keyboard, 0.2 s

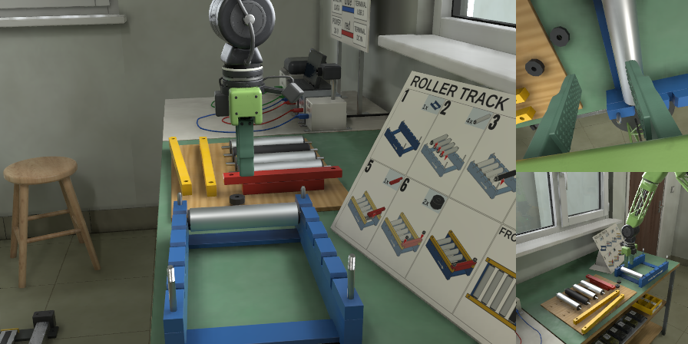R -27 312 927, 0 100 0, 10 0 -99, 48. Base. Camera 434, -1 32 95, 100 2 0

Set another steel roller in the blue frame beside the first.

> d4 r13 w44
